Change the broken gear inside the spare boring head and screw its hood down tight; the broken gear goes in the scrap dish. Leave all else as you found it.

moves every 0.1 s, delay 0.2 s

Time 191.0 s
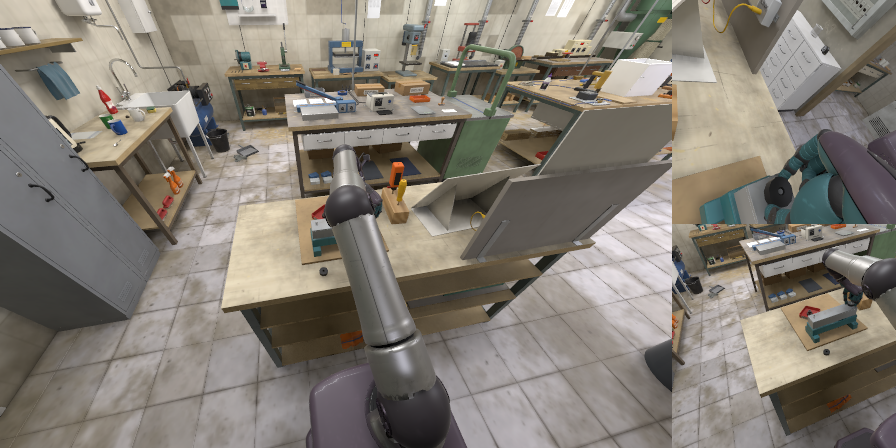C544 R532641408500600500579500438016t515525625i515567626m506545564r490543557l478542552e507574335

R501495499501460500500t500494500i500508500m500499504r500499502l501499503
R501494499501445500500t500497500i500505500m500500506r500498506
R501494499501435500500m500500506r500500505l501498506
R501494499500430500500m500500506r500499503e515449451
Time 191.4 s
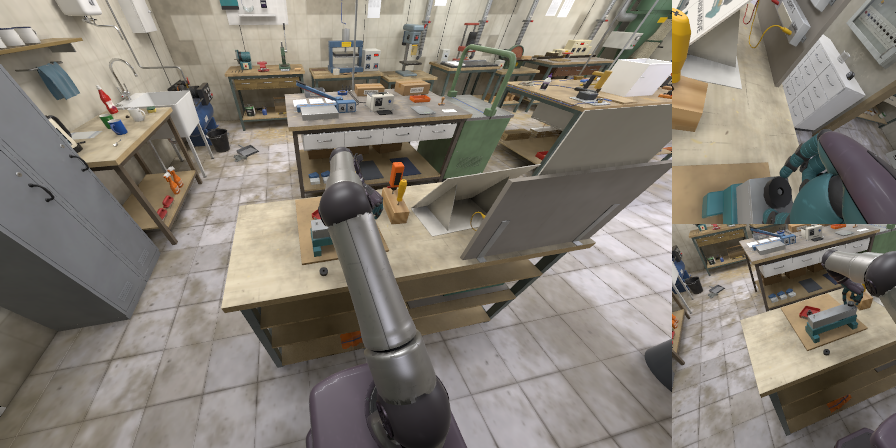C544 R532640408499600500593501464024t515519625i515574626m506544565r490542557l478541552e505568330

R500495499500428500500m500499505r500500502l500500503e527453454
R500496499501428500500m500499504r500500502l500500502e536459458
R500497499502429500500m500500502r500500502l500500502e543466465
R499497499502431500500m500500501r500500502
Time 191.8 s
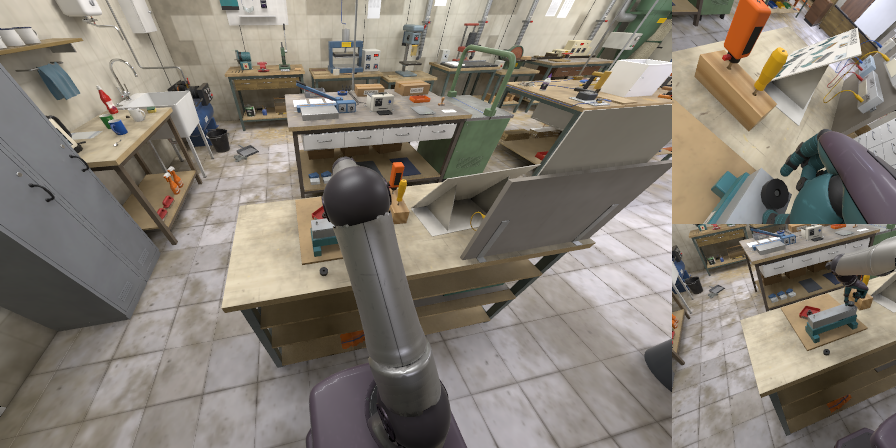C544 R533639408499600499592502539025t515519625i515575626m506544572r490541562l478540557e508552316

R500497499502437500500r500500502
R501497499502444500500
R501497500502450500500r500500502
R501498500502453500500r500499501
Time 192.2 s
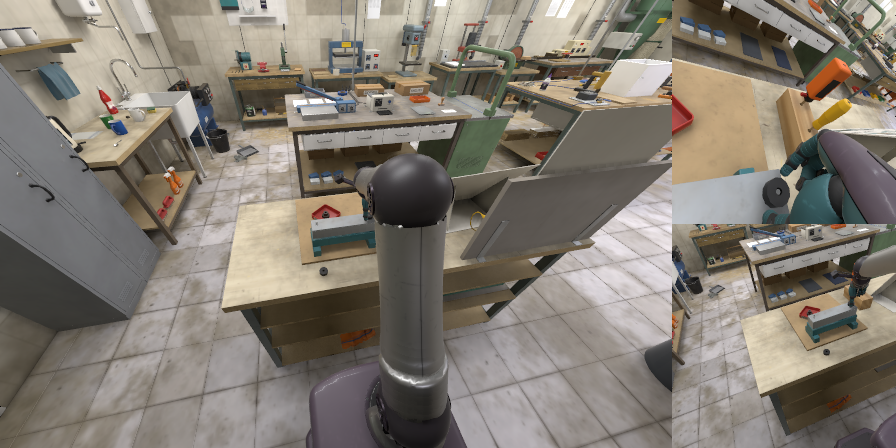C544 R532639408499600498540502591025t515519625i515575626m506543574r490541565l478539559e523543306

R501498500502453500500
R502498500502454501500
R502498500501449502500e587532509
R502498500501442502500
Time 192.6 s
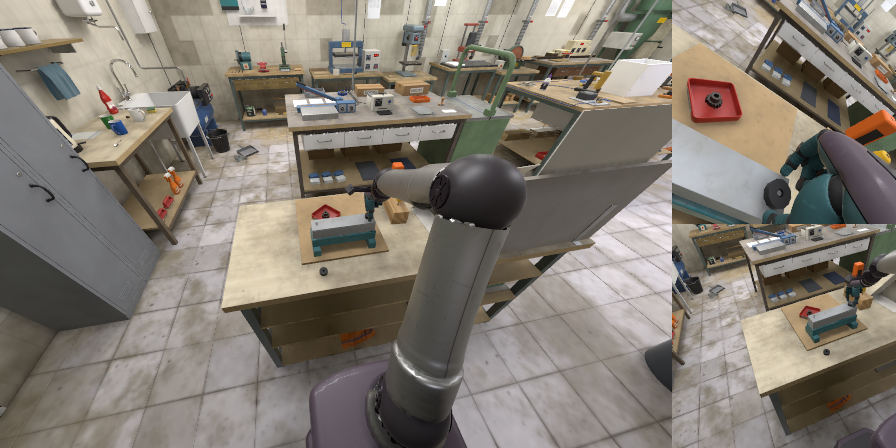C544 R531639408501600499488501599025t515519625i515575626m506543574r490540566l478539559e543543305

R502498500501434502500
R503498500501430502500
R503499500501429502500
R503502499501428502500
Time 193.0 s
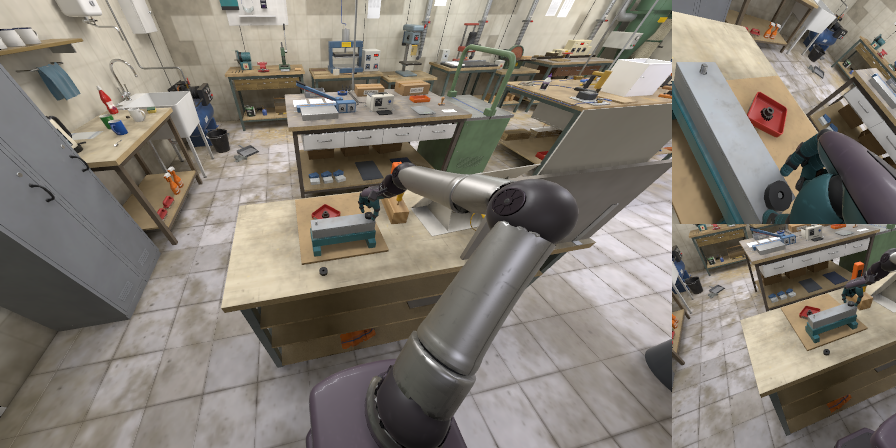C544 R531639408502600499430502572025t515519625i515575626m506543574r490540566l478539559e569554309

R502504498500434502500
R502505498499445502500
R501504498499460501500t500512500i501486500
R501503498499475500500
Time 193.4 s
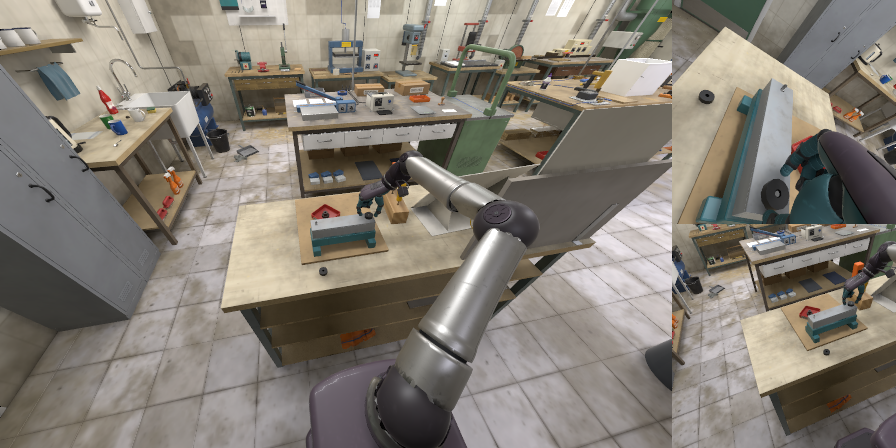C544 R531640408500600501400500503025t515519625i515575626m506543574r490540566l478539559e578574323

R501501498499486500500t500512500i500490500
R500500498499493500500t500508498i501490497
Rt502525491i504473489m500500498r500500498l501500498
Rt504538483i508461480m500500497r500500497
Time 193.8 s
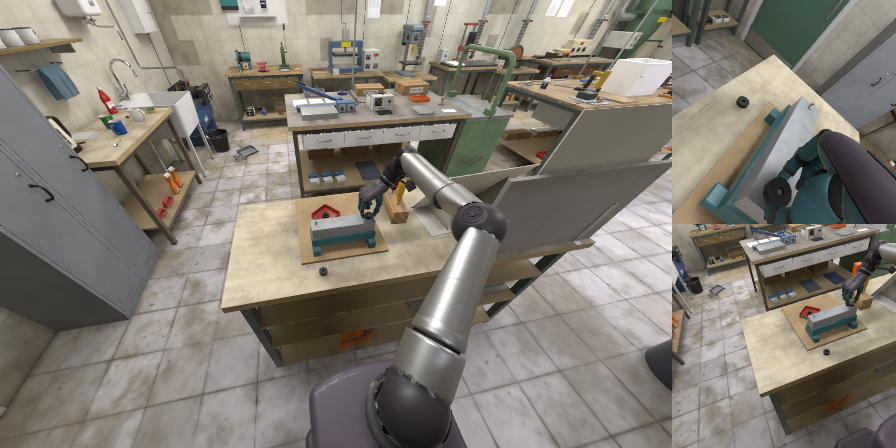C544 R531641408499600501403500474014t515526626i515566627m506543574r490540566l478539559e574583332

Rt504538483m500500497l501500497
Rt504542480i508460478m500500497r500500497
R500500498500501500500m500500497r500500497l500500498
R500500498500503500500t504539482i508461479m500500497l500500498
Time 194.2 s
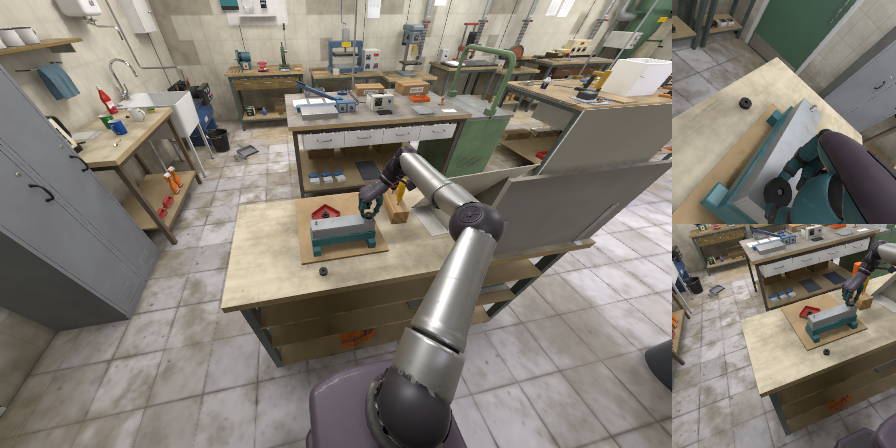C544 R531641408499600500404499472012t516527624i515564626m507544571r490540563l479539557e573583333

R500499498500506500500t504537483i507462480m500500497r500500497l500501498
R500499498500510500500t504535485i507464482m500500497l500501498
R500500498500515500500t504534486i506466483m500500497r500501497l500501498
R500500499500519500500t504533487i506467484m500500497l500501498
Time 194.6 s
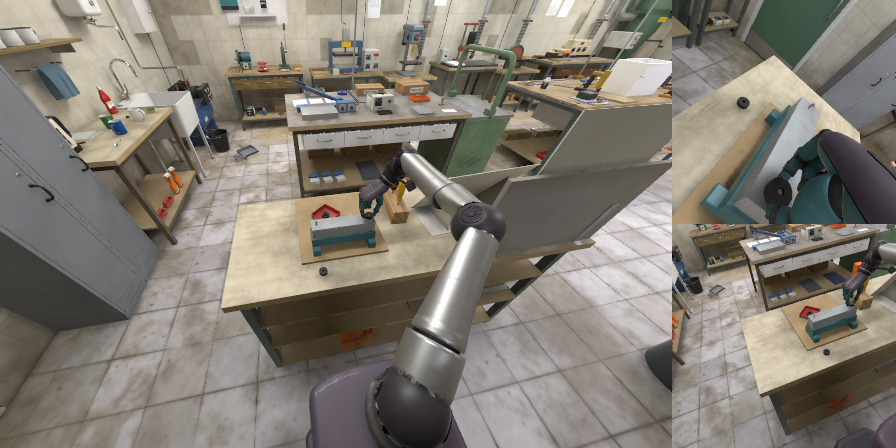C544 R531641408499600500403499476012t515527624i515564626m507544567r491540560l479540554e574583332

R500500499500522500500i506467485l500501498e513487483
R500499499500524500500t505533487m500501498r499501499
R500499499500524500500
R500500499500524500500
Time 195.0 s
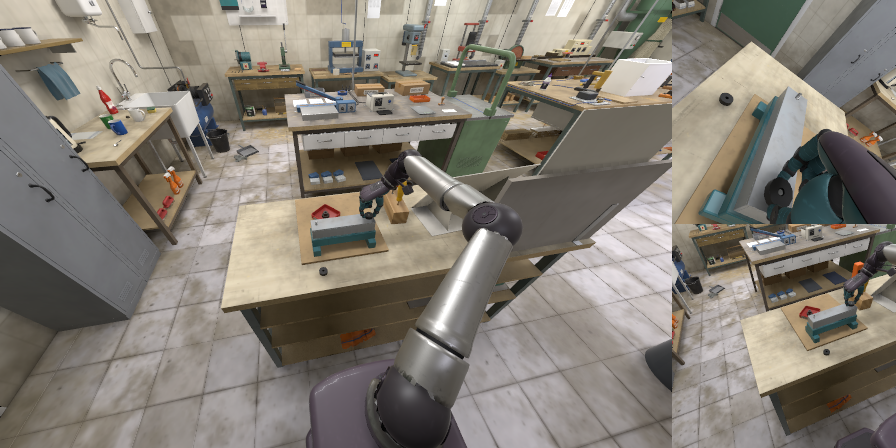C544 R531641408499600500400499497013t513526624i516564626m507544564r491541557l478541552e577579328

R500500499500524500500t507533487r500501499
R500500499501525500500
R500499499501525500500
R500499499501525500500
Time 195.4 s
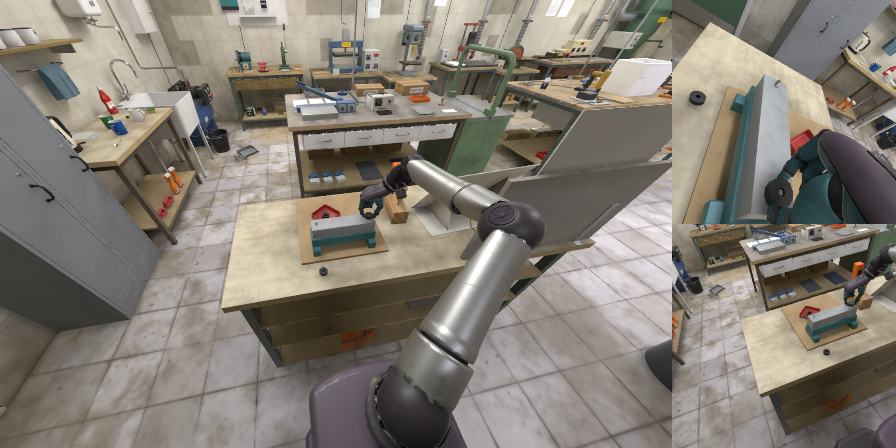C544 R531641408499600500403500523013t513526624i516564626m507545563r490542557l478541551e580574322

R500499499500524500500
R500500499500524500500
R501500499500524500500
R501499499500525500500
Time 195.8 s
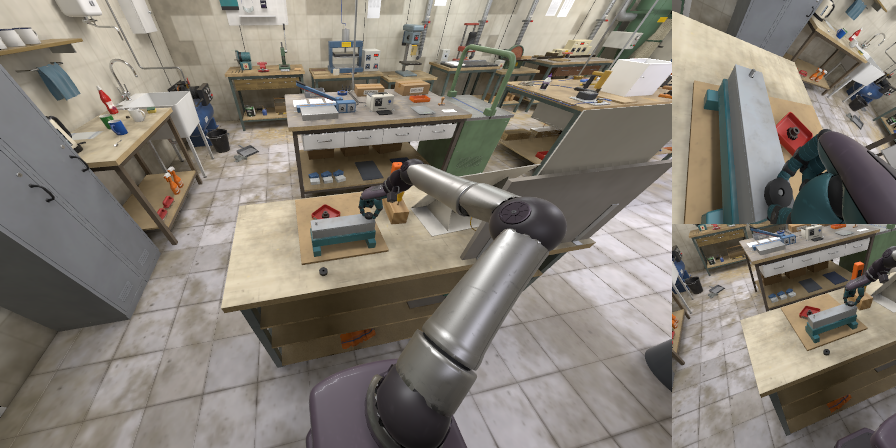C544 R531641408499600500413499549013t512526624i516564626m507545563r490542556l478541551e579567316

R501499499500525500500t509533487i505468485r500501499
R501499500500525500500
R501500500500525500500t512532487
R500500499500525500500
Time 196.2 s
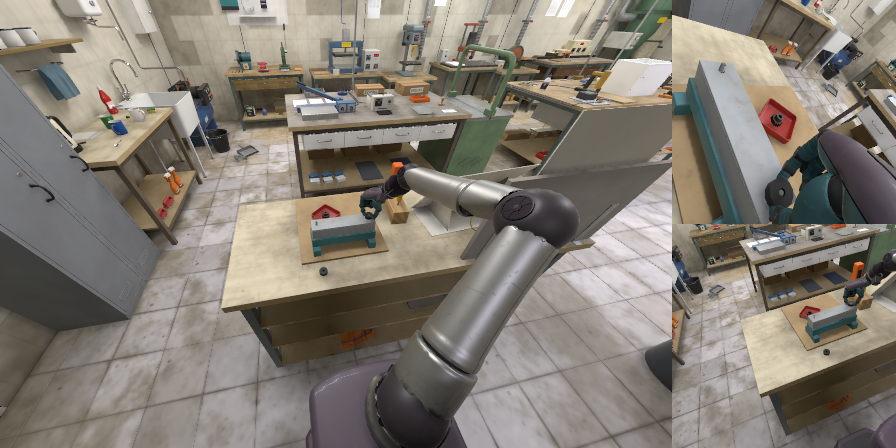C544 R531641408499600500429500571013t510527624i517564626m507545563r490543556l478541551e575560312

R501500499500524499500
R501500499500520499500t514535486i505467485
R501499499500515499500t515536485i505467484
R501499499500511500500
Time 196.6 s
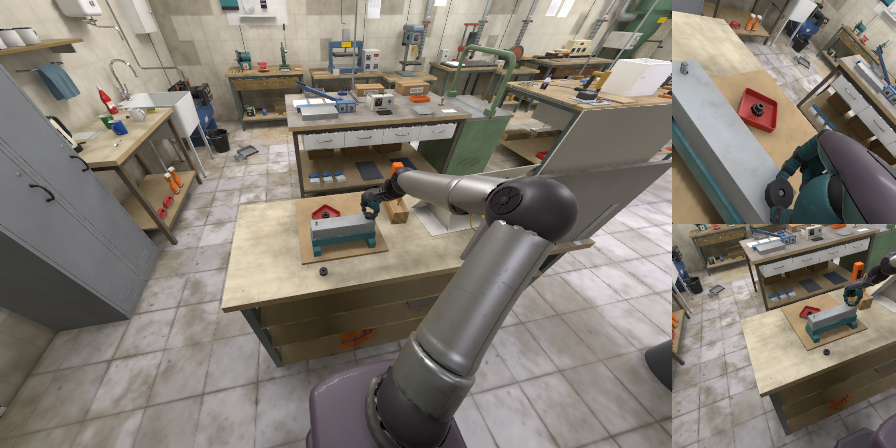C544 R531641408499600500450500587013t509526624i517564626m507545563r490543556l478541551e567552309

R502499499500509500500
R502499499500509500500
R502499499500509499500t517536485
R501499499500509499500
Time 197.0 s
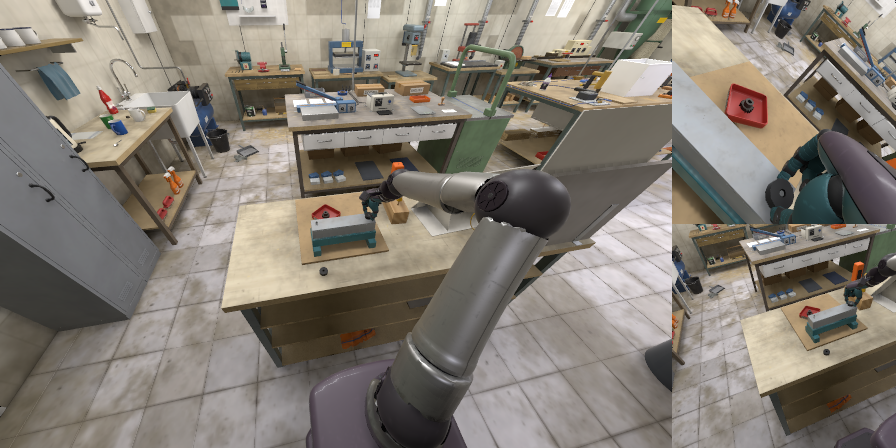C544 R531641408499600500461500592013t509526624i516564625m507545563r490543556l478541551e561549307

R502500499500509500500
R502499499500510500500
R502500499500510500500t519537484i506468485
R502500499500510499500
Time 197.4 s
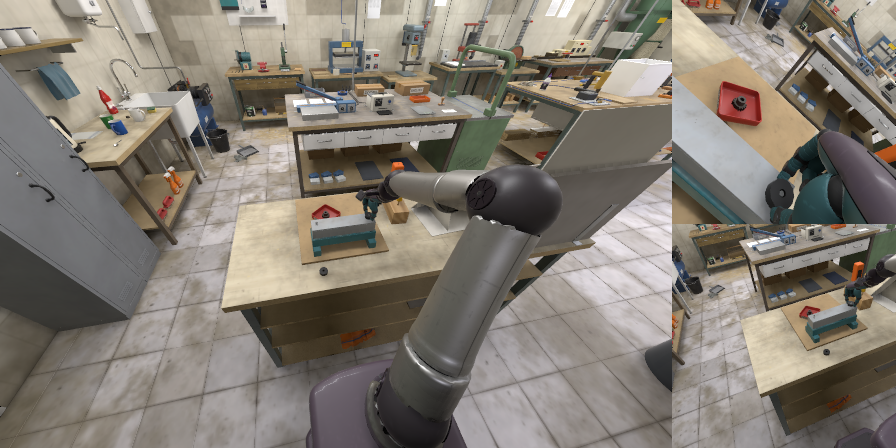C544 R532641409499600500469500595013t509526624i516564625m507545563r490543556l478541551e557547307

R502499499500509499500
R502499499500509500500
R501499499500500500500
Rt520537484
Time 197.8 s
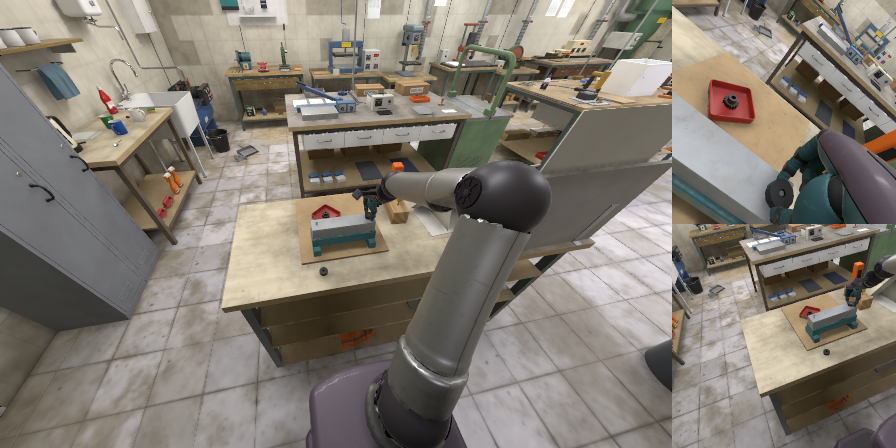C544 R532641409499600500478500598013t509526624i516564625m507545563r490543556l478541551e553545307

R501500499500497500500
hold
Rt520537484i506469486
Rt515532488i504473488
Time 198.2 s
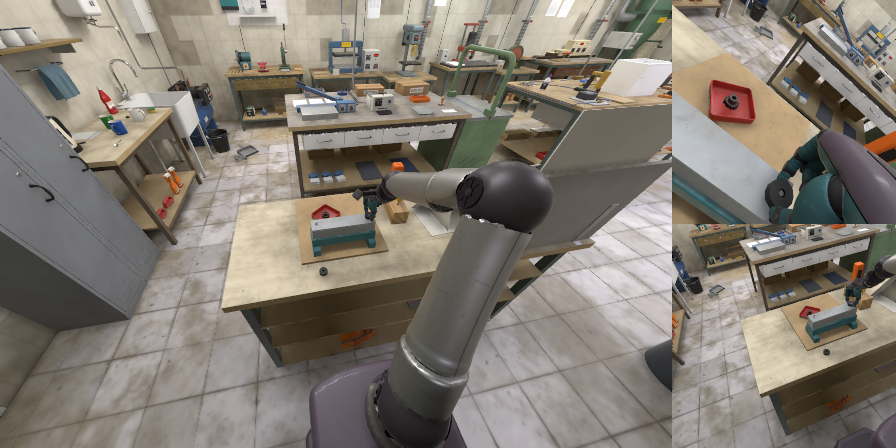C544 R531641409499600500476500597013t510526624i516564625m507545563r490543556l478541551e553546306

R500499499t508514497i501488497
Rt500499500i500501500
R499498499t499497500i498503500
Rt501495500i499504500
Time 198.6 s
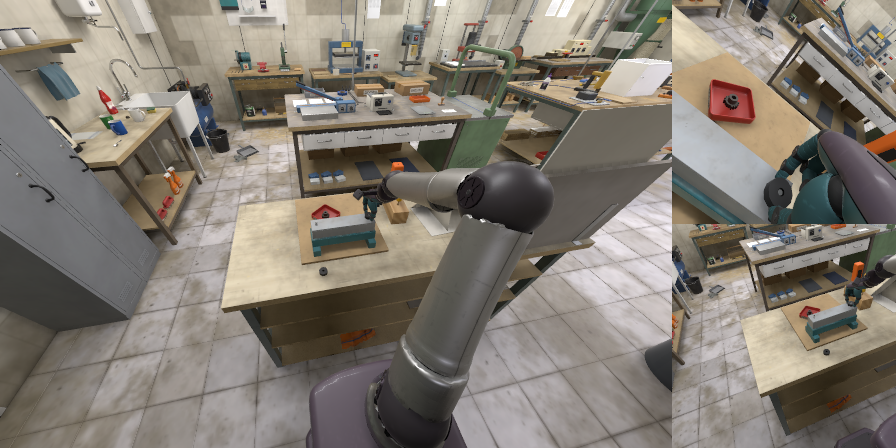C544 R532641409499600500476500597014t511525624i518564626m507545563r490543556l478541551e553546307

Rt504491500i499511500m500499504r500499504l500500502
Rt505493500m500498507l500499503
Rt504497500i499506499m500498507r500498507l501498506
Rt502501500m499500506
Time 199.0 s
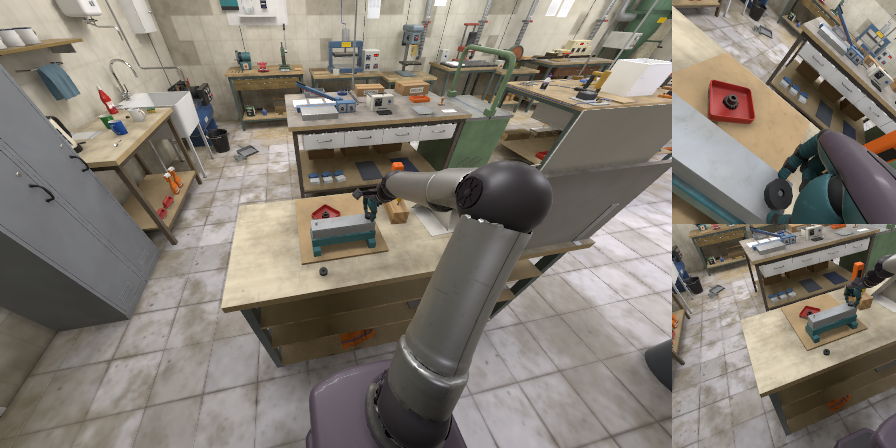C544 R532641409499600500477500597025t512518624i516572626m507544565r490542558l478541552e553545306

Rm499501505r500500504l500500503
Rr500500502l500500502
R500497499r500500502l500500502
R500489498500499500500
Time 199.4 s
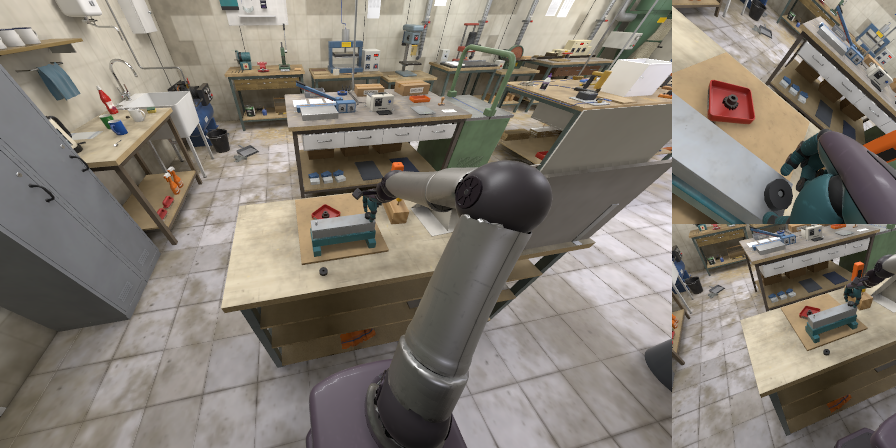C544 R532641409499600500477500597027t515518624i515575625m506543573r490541564l479540557e553545306

R498482497500497500500r500500502
R494478493500494500500r500499501
R487480486500489500500
R477487476500482500500
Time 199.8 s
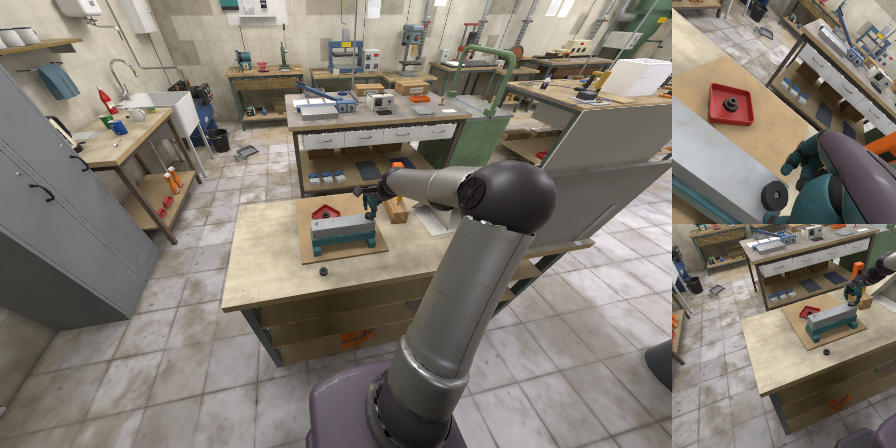C544 R531638408499600500475500597027t515518624i515576625m506544574r490541566l479540559e553545305

R467496467500474500500
R459507460500465500500
R455515455500458500500
R453521454500452500500
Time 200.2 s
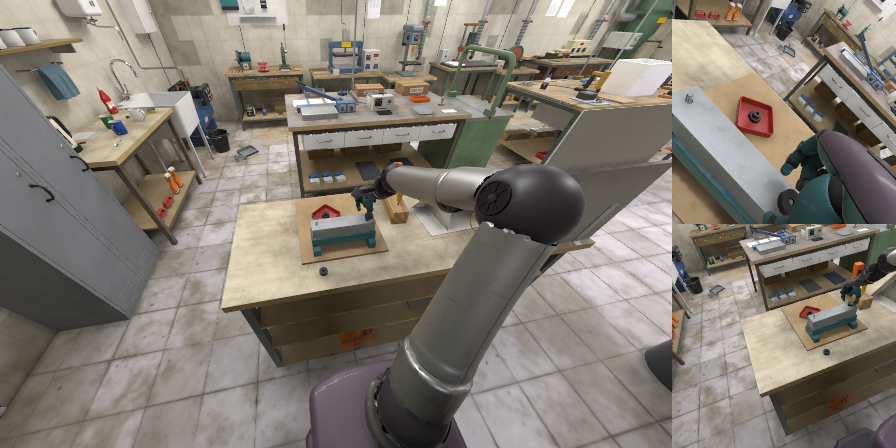C544 R523634401500600500455500589027t515518624i515576625m506544574r490540566l479540559e556543301

R453525454500449501500
R454529455500447501500
R455534456500447501500
R457538457500449501500
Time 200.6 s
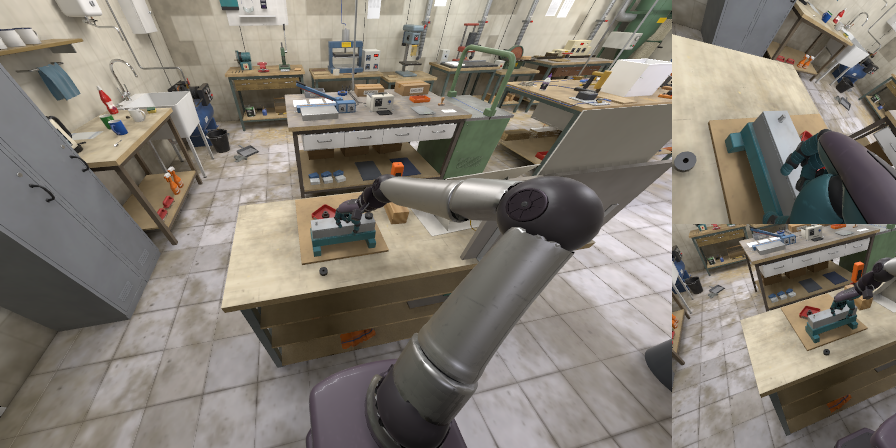C544 R508641387501600500417501555027t515518624i515576625m506544574r490540566l479540559e566549303

R460541461500454501500
R466542466500462500500
R474540473500470500500
R483534482500479500500
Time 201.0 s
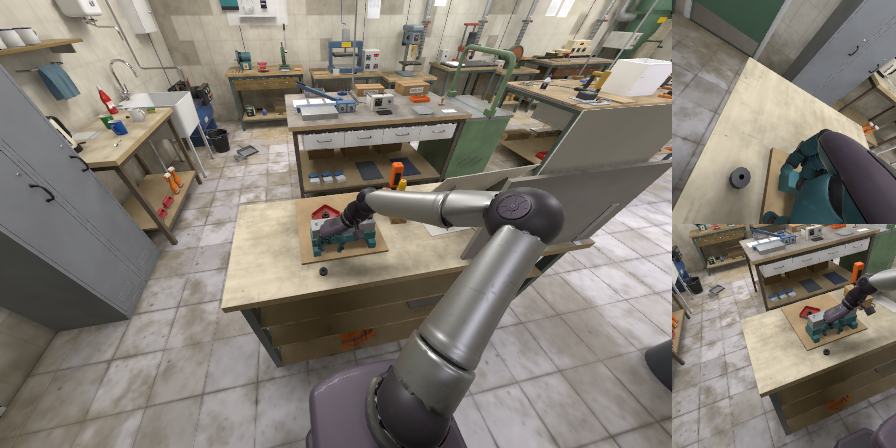C544 R494653374500600500400500503027t515518624i515576625m506544574r490540566l479540559e574561315

R491526490500487500500
R496515495
R499507497500497500500
hold
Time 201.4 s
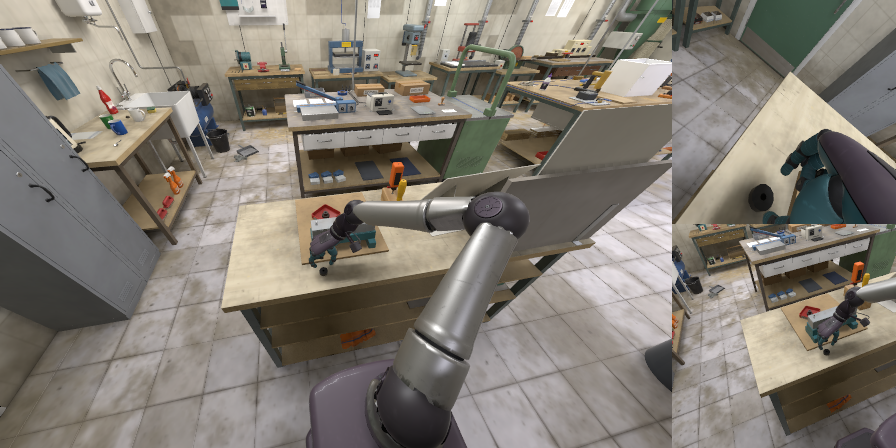C544 R489664368500600500402500479027t515518624i515576625m506544574r490540566l479540559e573570325

hold
hold
R500506499
R500512499
R500516499
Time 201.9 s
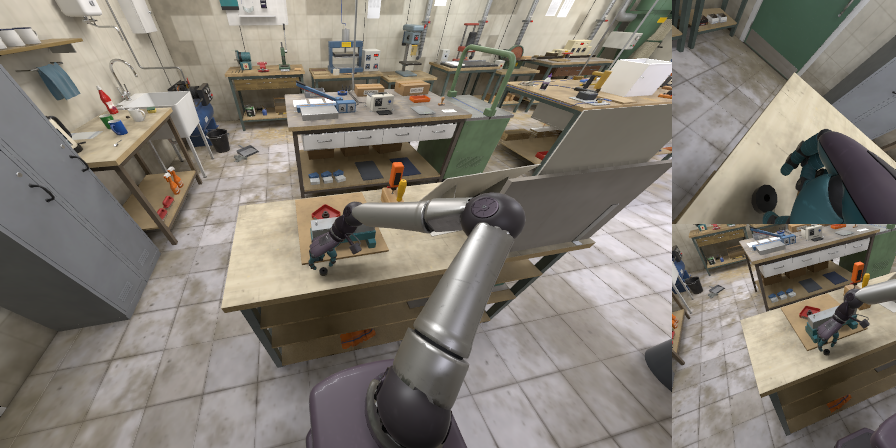C544 R489665368500600500403500477027t515518624i515576625m506544574r490540566l479540559e573572326

R501516499
R501514499
R500511499
R500508499
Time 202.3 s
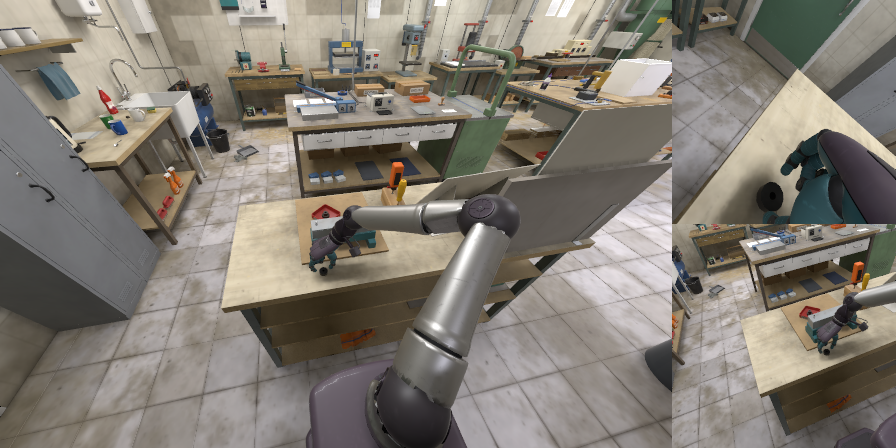C544 R489670368500600500403500477027t515518624i515576625m506544574r490540566l479540559e573574328

R500506499t501504500i500496500
hold
R500502499t500504500
Rt500504500i500496500
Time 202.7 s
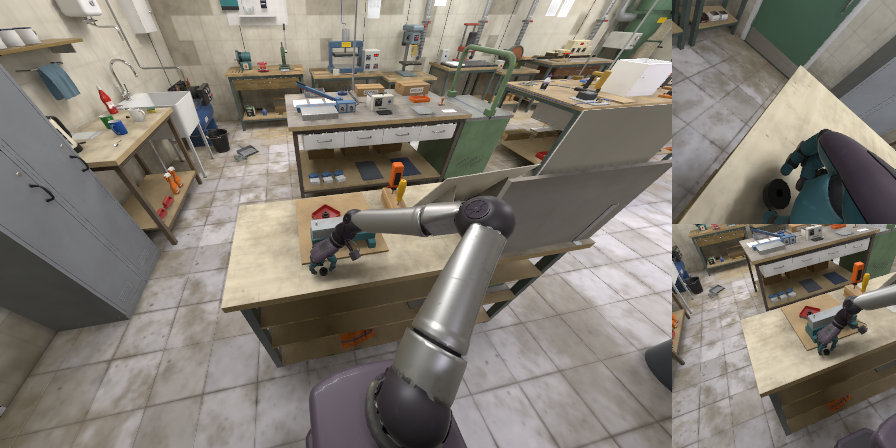C544 R489673368500600500403500477026t515518624i515575625m506544574r490540566l479540559e573576329

hold
Rt500503500i500496500
Rt500503500i500496500
Rt500503500
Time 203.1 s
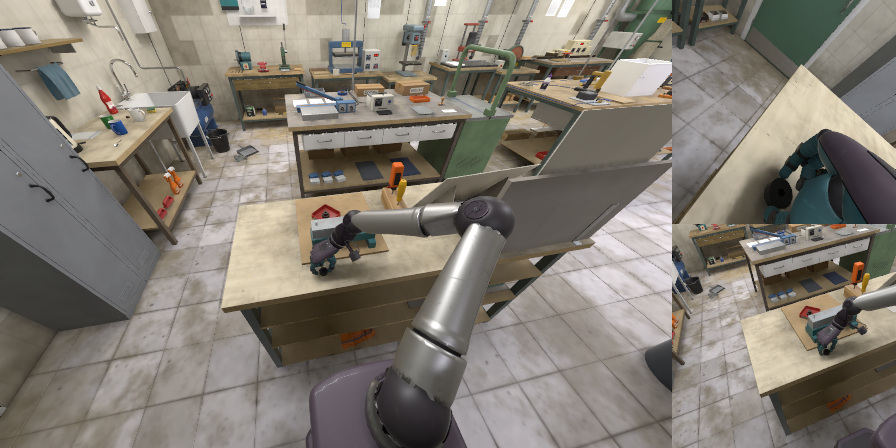C544 R489674368500600500403500477019t515523624i516571625m506544574r490540566l479540559e572576329

Rt500504500i500496500
R501498500t500501500i500499500
R500494499t500506499i500494499m500500499r500501499l500500499
R500488500t501511497i501488497m501500497r500500497l500500497
R500481499500498500500t501513496i502486496l501500497
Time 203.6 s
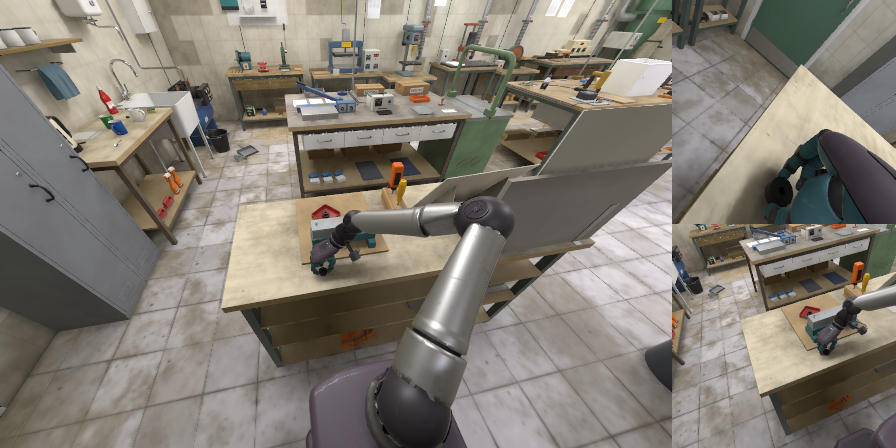C544 R489674368500600500403500477015t515526624i516568626m506544574r490540566l479540559e572576329

R500473501500496500500t501514496i502485496m500500497r500500497
R499463503500493500500m500500497r500500497l501501498
R498453508500489500500m500500497r500500497l500500498
R496443514500485500500m500500497r500500497l500500498e492494501
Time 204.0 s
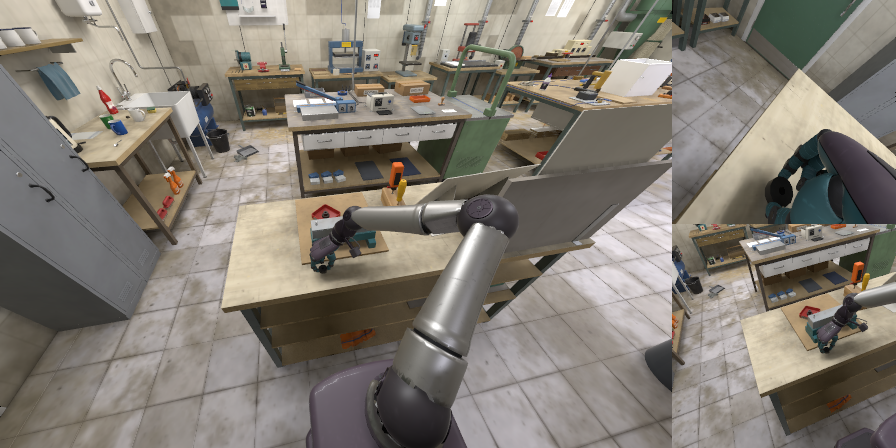C544 R489669368500600500403500476013t515527624i516566625m507544571r490540563l479540556e572574328

R493439522500481500500m500500497r500500497l500500498e484500509
R490439530499479500500
R488444539499478500500m500500497r500501498l500501498
R485450548500478500500
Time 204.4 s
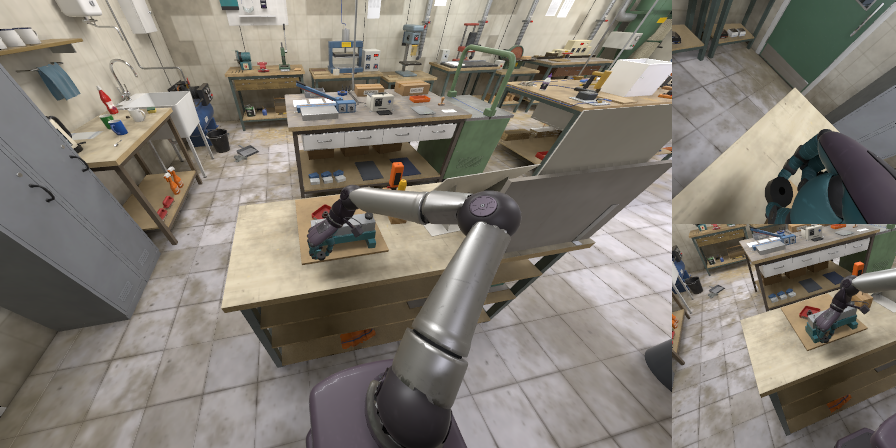C544 R487652372500600501408500462013t515527624i516566625m507544567r491540559l479540554e570571327

R484461552500480500500
R484474552500483500500m500501498r499501499l500501499
R486488543500487499500
R490500531500491499500
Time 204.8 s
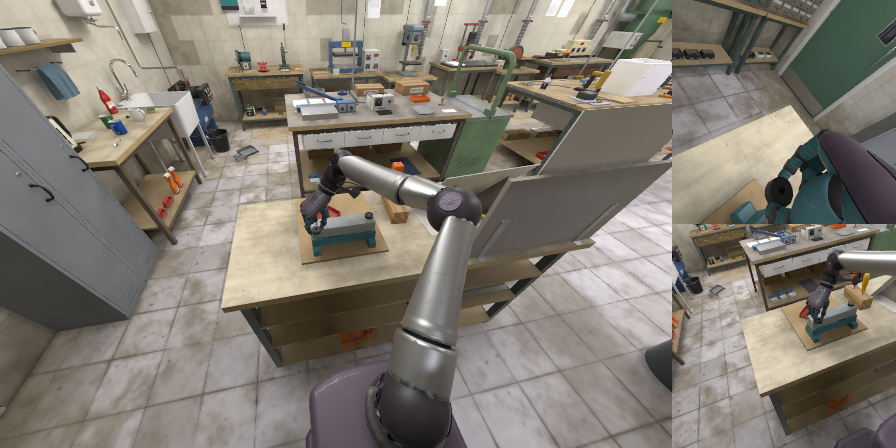C544 R483635387499600500419500441013t515527624i515566625m507544564r491541558l479541552e557576336

R494506518r500501499
R497506509
hold
hold
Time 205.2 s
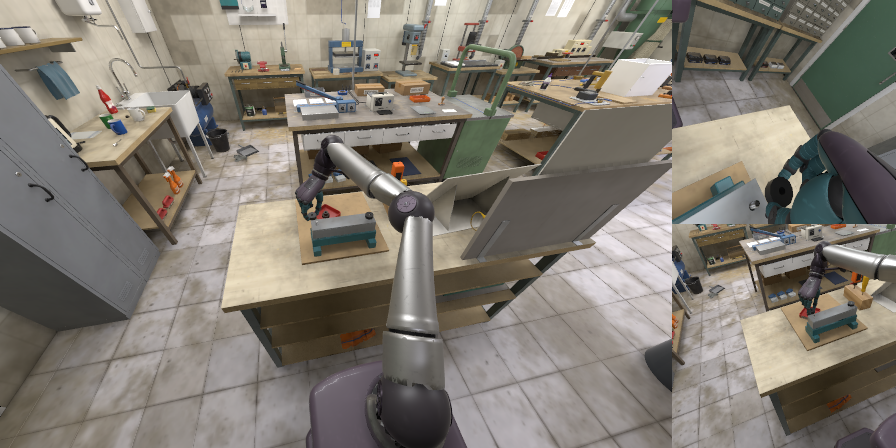C544 R480633398500600499427499431013t515527624i515566625m507545563r490542557l478542551e542585344

hold
hold
R502499499
R504500498
R506500498
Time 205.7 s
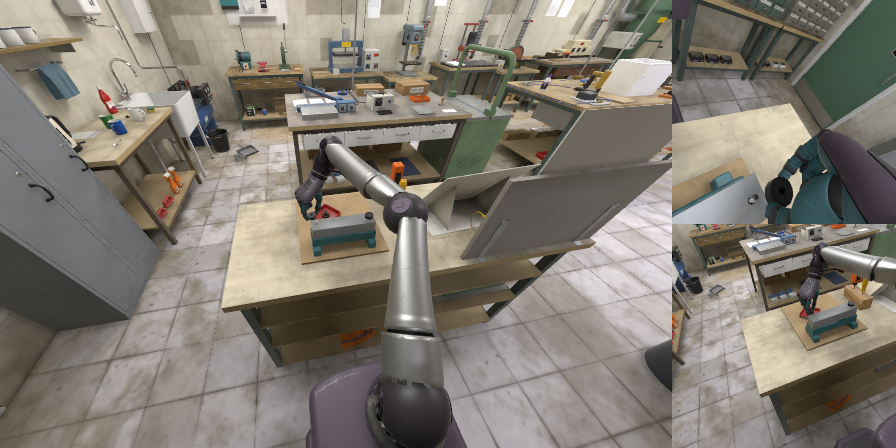C544 R479634400500600500428500431013t515527624i515566625m507545563r490542556l478542551e540586345

R507501497500500501500
R507501497
R508502497
R507502497
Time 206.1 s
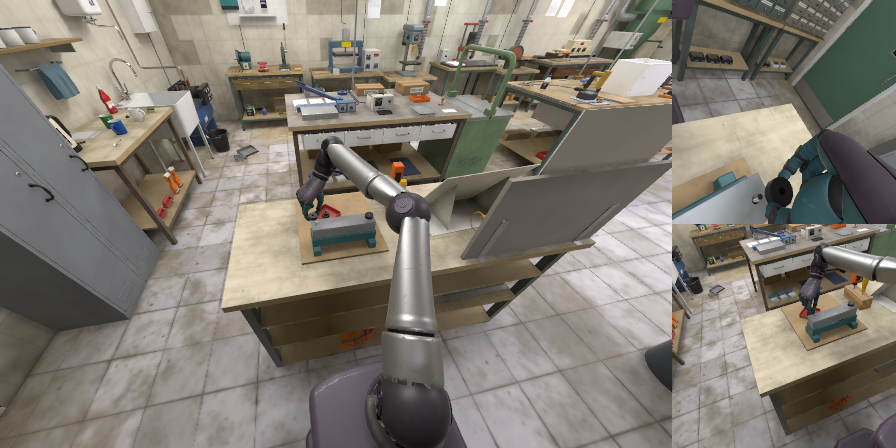C544 R480634399500600500428500431013t515527624i515566625m507545563r490542556l478542551e541585345

R506503498500500501500
R505504498
R504505499
R503506498
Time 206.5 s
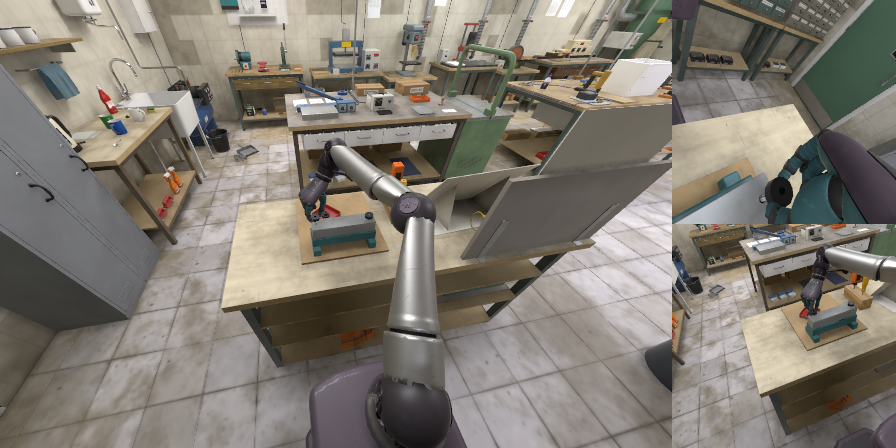C544 R482635399499600500428499431013t515527624i515566625m507545563r490542556l478542551e544585344

R501507498
R501507499
R501507499
R501506499
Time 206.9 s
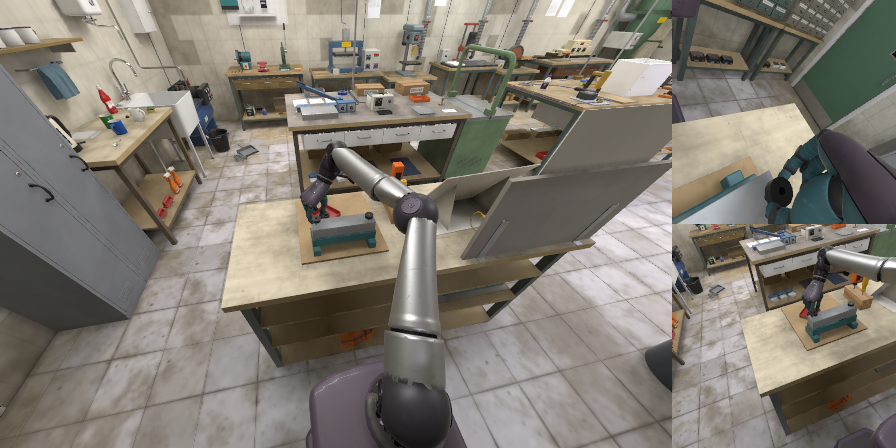C544 R483637399499600500428499431013t515527624i515566625m507545563r490542556l478542551e545585344

R501506499
R500505499
hold
hold
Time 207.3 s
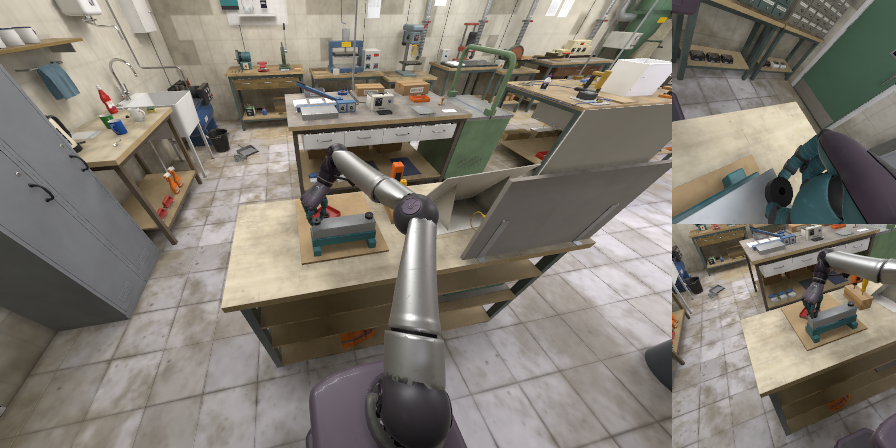C544 R483639399499600500427499431013t515527624i515566625m507545563r490542556l478542551e546586345

R500502499500502499500
R500502499500506499500
R500501499500516499500
R500501499501527499500
R501501499501544499500e540473477
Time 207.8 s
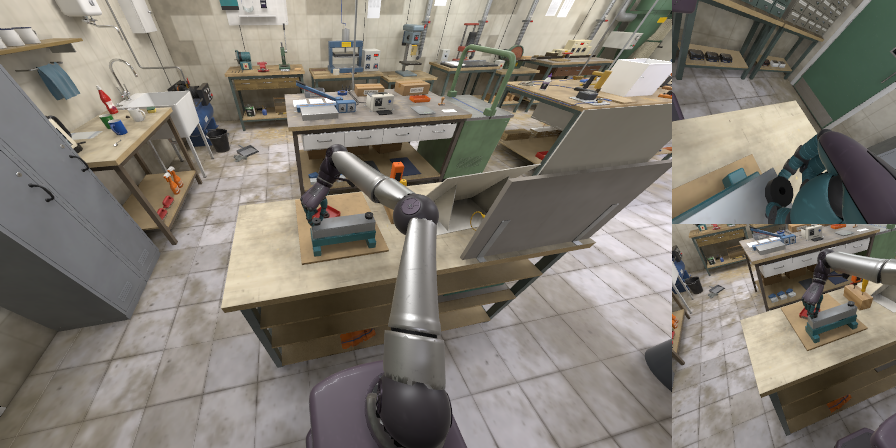C544 R483640399499600500426499433013t515527624i516566625m507545563r490542556l478542551e546586345

R501501499500558500500
R501501499500568500500
R501501499500573501500
R500502499501575501500
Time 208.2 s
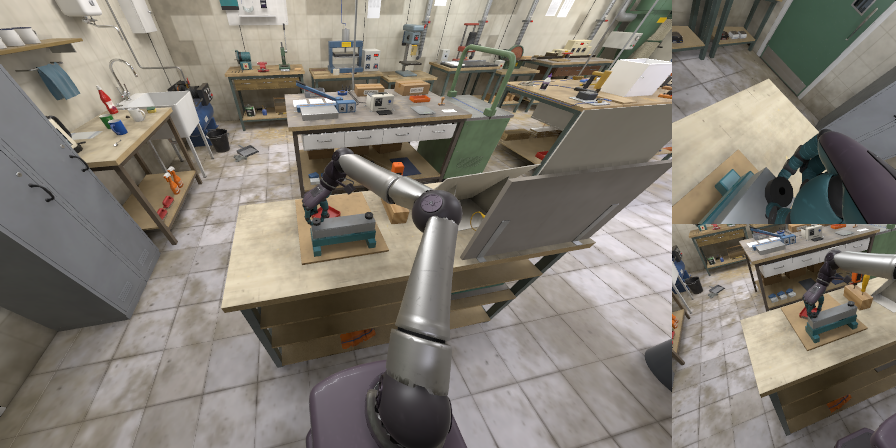C544 R483640399501600500406501467013t515527624i516566625m507545563r490542556l478542551e556579338

R500502498501574501500
R501502498501566501500
R501502499501558501500
R502502499501551501500
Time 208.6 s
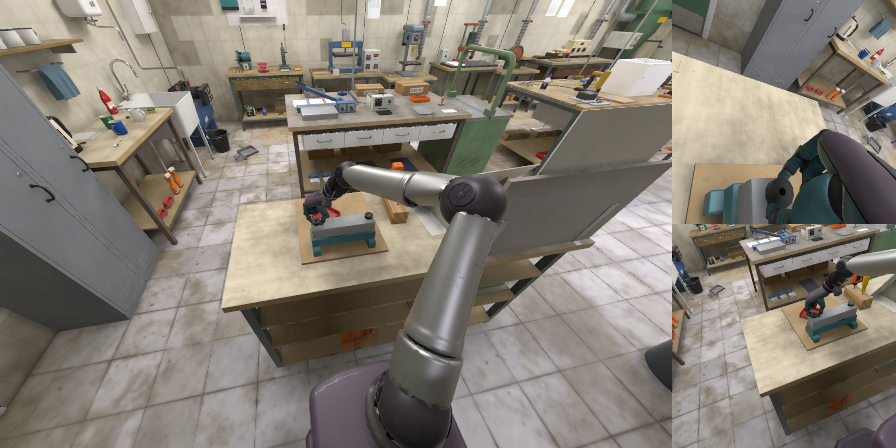C544 R482640399501600499411501546014t514526624i516565625m507545563r490542556l478542551e556558322

R502501499501548500500e428474465
R502501498501546500500
R501501498501546500500
R501501498500549500500
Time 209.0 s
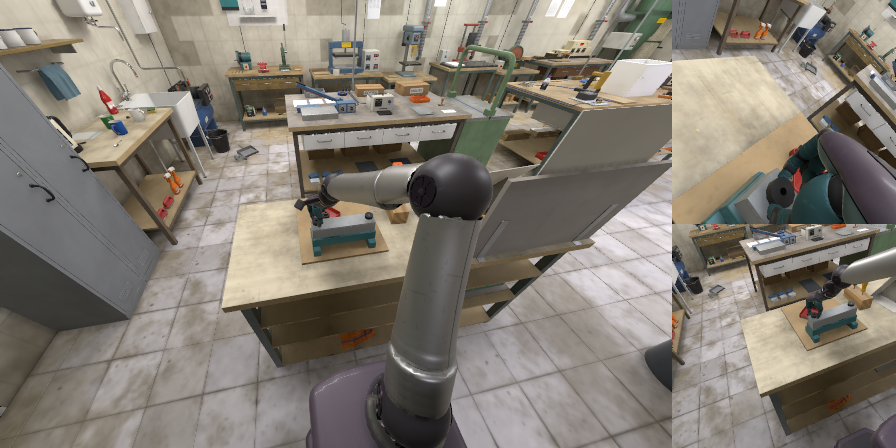C544 R483640399500600499453501588013t513527624i516566625m507545563r490542556l478542551e535544310

R501501499500555499500e435506485
R501501499500561499500t504514497r500501499
R501501499501567498500
R501501499501572498500
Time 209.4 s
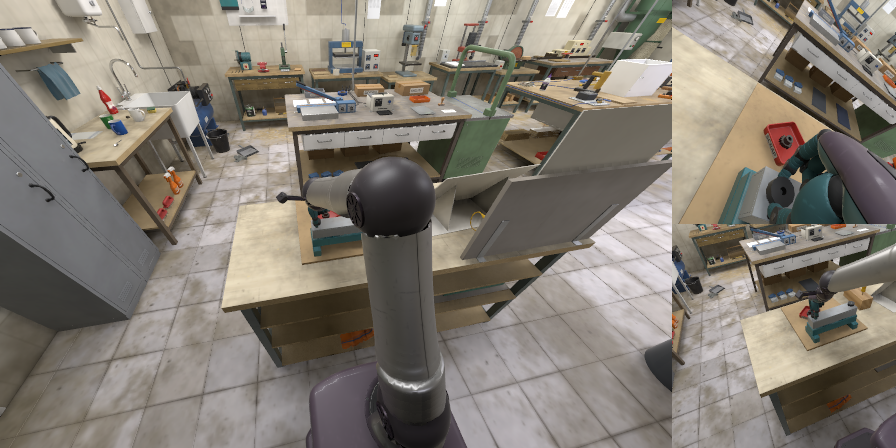C544 R483640399499600499505501600013t513527624i516566625m507545563r490542556l478542551e514542302

R501501499501574498500
R501501498500575499500
R500502498500575499500
R500502498500571499500
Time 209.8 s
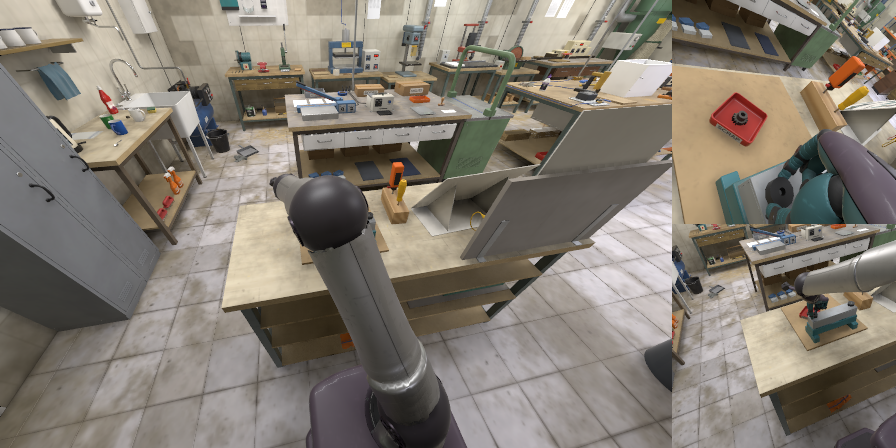C544 R483640400499600500573501569014t515526624i516566625m507545563r490543556l478542551e496550305

R500502498499560499500
R500502498499546500500
R500502498499530500500
R500501498499517500500t503509498i501491498
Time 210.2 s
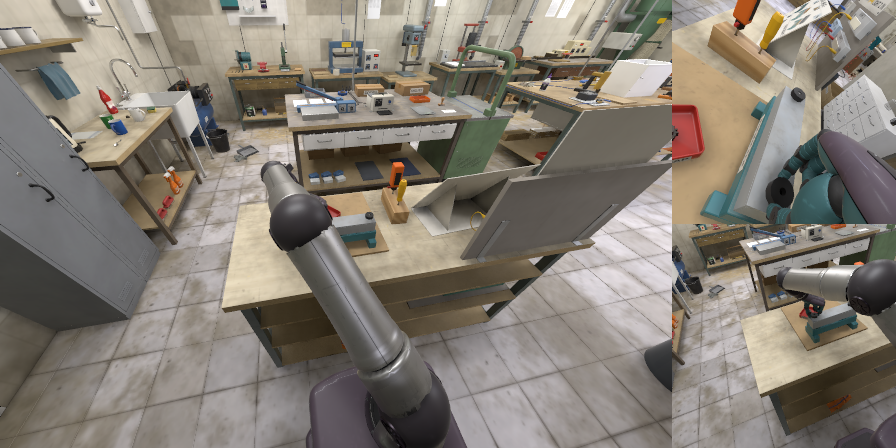C544 R483640399500600501600500497014t514527624i516566625m507545563r490543556l478542551e486566317

R500501498499506500500t500502500i500498500
R500501498500496501500t500498500i500501500
R500500498500484501500t499496500i500503500
R500497498500471500500t500494500i500506500m500500501r500500501l500500501
